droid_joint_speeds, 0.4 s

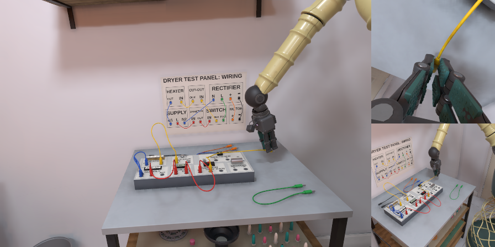R joints 144 26 13 123 -59 -53 -9, 575 -312 82, -17 -25 -95, 84 -55 0, 10. Torso joints 530. Camera 176 597 499, 66 -68 -30, -73 -68 -6

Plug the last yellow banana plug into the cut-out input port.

[0.17, 0.13, 0.12, 0.01, 0.02, -0.07, -0.28, 1.00, -0.002]
